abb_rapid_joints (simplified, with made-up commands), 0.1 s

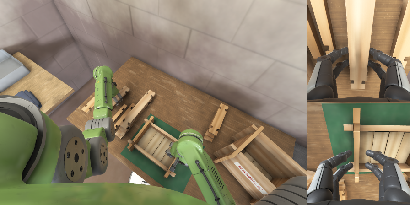R joints -38 -63 63 100 43 -122 11, 235 -71 105, 1 3 -100, 35 94 3, 32, tips 18 -23 146, 18 25 146, -18 24 147, -18 -23 146. L joints 22 12 20 62 38 -115 -97, 507 373 28, 0 0 -100, 39 92 0, 46, tips 19 31 146, 18 -31 147, -18 -31 147, -18 31 147. Torso joints 802. Base. Head 13 60. Camera 97 15 828, 48 11 -87, 22 -97 0
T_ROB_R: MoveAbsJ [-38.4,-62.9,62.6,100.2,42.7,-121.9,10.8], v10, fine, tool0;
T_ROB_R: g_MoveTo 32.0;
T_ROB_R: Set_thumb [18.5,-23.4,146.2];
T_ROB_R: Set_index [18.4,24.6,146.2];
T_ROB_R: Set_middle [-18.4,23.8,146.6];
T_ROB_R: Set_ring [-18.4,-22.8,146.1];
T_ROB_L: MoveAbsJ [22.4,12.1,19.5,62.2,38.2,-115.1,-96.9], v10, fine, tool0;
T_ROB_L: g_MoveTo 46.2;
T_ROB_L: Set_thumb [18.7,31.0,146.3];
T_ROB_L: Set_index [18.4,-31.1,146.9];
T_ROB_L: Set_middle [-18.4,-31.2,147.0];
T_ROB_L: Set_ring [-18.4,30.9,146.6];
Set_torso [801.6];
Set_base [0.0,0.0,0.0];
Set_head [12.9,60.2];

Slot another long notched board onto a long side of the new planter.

T_ROB_R: MoveAbsJ [-31.2,-57.9,64.2,98.7,48.5,-122.5,-0.3], v300, fine, tool0;
T_ROB_R: g_MoveTo 37.7;
T_ROB_R: Set_thumb [18.4,-26.9,146.0];
T_ROB_R: Set_index [18.4,27.4,146.4];
T_ROB_R: Set_middle [-18.4,27.6,146.4];
T_ROB_R: Set_ring [-18.4,-27.1,146.0];
T_ROB_L: MoveAbsJ [22.3,11.3,21.1,63.1,39.6,-117.7,-95.4], v80, fine, tool0;
T_ROB_L: g_MoveTo 29.1;
T_ROB_L: Set_thumb [18.7,16.6,142.4];
T_ROB_L: Set_index [18.4,-10.7,140.4];
T_ROB_L: Set_middle [-18.4,-9.8,140.1];
T_ROB_L: Set_ring [-18.4,10.3,140.6];
